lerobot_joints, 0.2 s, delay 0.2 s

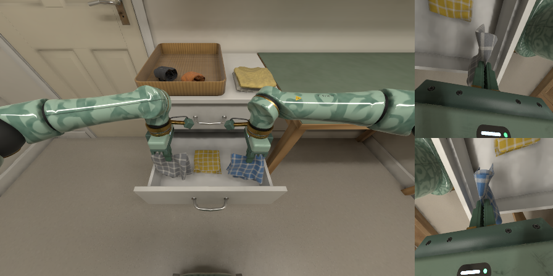R joints 114 36 -103 105 -115 96 -50, 530 -147 689, -13 1 -99, 99 -1 -13, 4. L joints 106 35 -92 103 124 -106 11, 536 137 691, -14 -1 -99, -99 1 14, 3. Torso joints 89. Base. Head 0 50. Camera 273 0 1109, 64 0 -77, 0 -100 0
{"right_j1.pos": 114.1, "right_j2.pos": 35.9, "right_j3.pos": -102.9, "right_j4.pos": 105.1, "right_j5.pos": -114.6, "right_j6.pos": 96.0, "right_j7.pos": -50.1, "right_grip.pos": 3, "left_j1.pos": 106.1, "left_j2.pos": 34.6, "left_j3.pos": -92.2, "left_j4.pos": 102.7, "left_j5.pos": 124.1, "left_j6.pos": -106.2, "left_j7.pos": 11.2, "left_grip.pos": 3, "t1.pos": 89.0, "forward.pos": 0.0, "left.pos": 0.0, "turn_left.pos": 0.0, "pan.pos": 0.0, "tilt.pos": 50.1}

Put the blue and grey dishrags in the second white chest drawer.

{"right_j1.pos": 108.9, "right_j2.pos": 32.9, "right_j3.pos": -104.4, "right_j4.pos": 97.6, "right_j5.pos": -112.5, "right_j6.pos": 94.5, "right_j7.pos": -54.3, "right_grip.pos": 1, "left_j1.pos": 100.8, "left_j2.pos": 31.8, "left_j3.pos": -93.0, "left_j4.pos": 95.2, "left_j5.pos": 124.0, "left_j6.pos": -105.4, "left_j7.pos": 6.0, "left_grip.pos": 0, "t1.pos": 89.0, "forward.pos": 0.1, "left.pos": 0.1, "turn_left.pos": 0.0, "pan.pos": 0.0, "tilt.pos": 50.1}
